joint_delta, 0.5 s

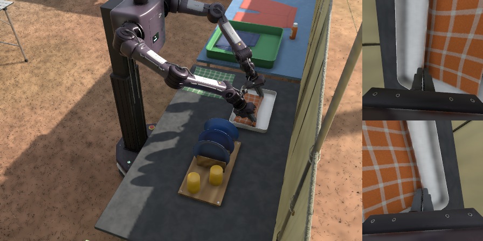R joints 69 12 -104 50 -26 -15 35, 708 -40 30, 58 21 -79, 82 -11 57, 2. L joints 81 19 -123 55 -32 -10 44, 702 188 30, 51 1 -86, -86 -2 -51, 3. Torso joints 777. Base. Camera 847 -1378 1267, -29 66 -69, 93 37 -2

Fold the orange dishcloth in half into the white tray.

R499496502493498499502522 L500498501494499504498521
